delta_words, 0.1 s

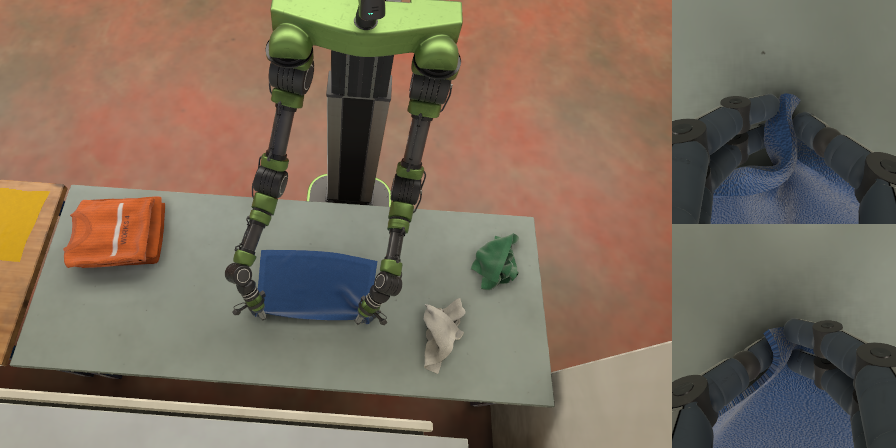R -271 1772 412, -1 99 -14, -65 10 75, 2, tips 0 -10 145, 12 9 146, -12 9 146. L 144 1770 391, -1 99 -14, -81 -9 -58, 9, tips 0 14 145, 12 -11 146, -12 -13 147. Base. Camera 2599, 1 91 40, 100 -2 0

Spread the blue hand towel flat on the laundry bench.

R right 6 down 1 near 12 tipaway 0 open 15t500491501i500508501m500509501 L right 12 down 2 away 5 tipaway 0 open 17t500510500i500491500m500492499 B500500500
